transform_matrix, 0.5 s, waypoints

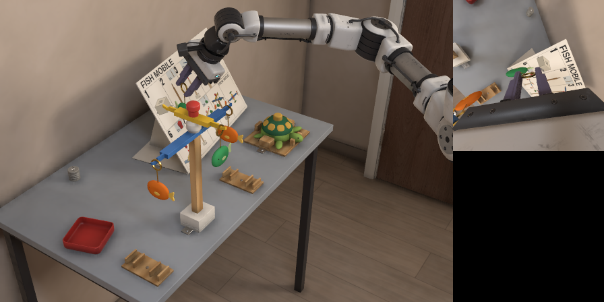R 937 -77 293, 55 3 -84, 78 -38 50, 28. Base. Camera 284 1144 1040, 33 -75 -57, -92 -40 0
matrix: 0.307 0.779 0.546 0.937 0.923 -0.383 0.027 -0.077 0.231 0.496 -0.837 0.293; gripper: 0.028
base: 0.000 0.000 0.000

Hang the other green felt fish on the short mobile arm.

matrix: 0.780 0.416 0.467 0.949 0.582 -0.758 -0.295 -0.016 0.232 0.502 -0.834 0.333; gripper: 0.024
